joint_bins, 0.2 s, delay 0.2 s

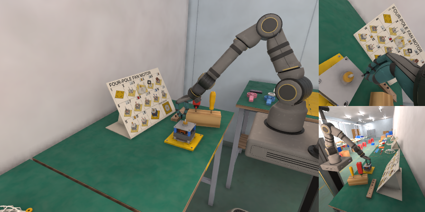R joints 24 26 34 123 -100 18 95, 499 50 118, 0 -5 -100, 100 2 0, 4, tips 12 30 104, 20 48 106, 6 45 105. Torso joints 589. Base. Camera 139 938 577, 44 -80 -40, -87 -49 1

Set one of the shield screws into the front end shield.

136 129 132 132 96 127 157 0 128 128 128 128 128 128 128 128 128 128 128 128 128
